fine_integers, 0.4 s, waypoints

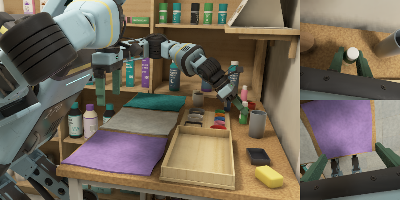R 340 -134 180, 0 0 -100, 0 -100 0, 110. L 745 237 55, 70 -11 -70, -15 -99 1, 28. Base. Camera 620 -892 397, -20 94 -27, 98 22 2
34026,-13447,18044,-31412,3,9,11000,74456,23691,5518,28315,-2087,11807,2785,0,0,0

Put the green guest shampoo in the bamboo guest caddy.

34008,-13449,18055,-31409,-3,3,11000,72167,25206,9968,28385,-1844,11851,2356,-2,1,1
